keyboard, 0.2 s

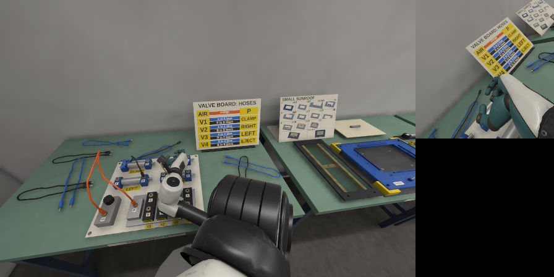R -172 499 462, -63 35 69, 74 0 68, 12, tips 17 28 107, 17 66 108, 7 43 74, -10 40 66, -21 39 60. Base. Head -64 40. Camera 661, 0 65 76, 100 -1 0

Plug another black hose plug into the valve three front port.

B 32 20 -7.0
